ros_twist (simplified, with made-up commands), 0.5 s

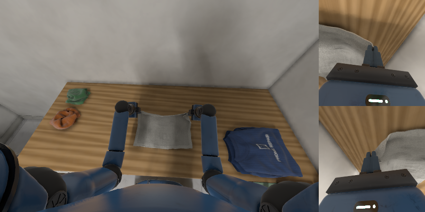R 581 -184 927, 46 19 -87, -89 4 -46, 3. L 582 173 927, 46 -19 -87, 89 5 46, 4. Base. Head 3 54. Camera 103 4 1674, 58 3 -81, 5 -100 0

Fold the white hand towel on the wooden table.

right_twist: {linear: {x: 0.000, y: 0.000, z: -0.001}, angular: {x: 0.00, y: 0.00, z: 0.00}}
right_gripper: {position: 0.001}
left_twist: {linear: {x: 0.000, y: 0.000, z: -0.001}, angular: {x: 0.00, y: 0.00, z: 0.00}}
left_gripper: {position: 0.003}
cmd_vel: {linear: {x: 0.000, y: 0.000}, angular: {z: 0.000}}
head: {pan: 0.00, tilt: 0.00}
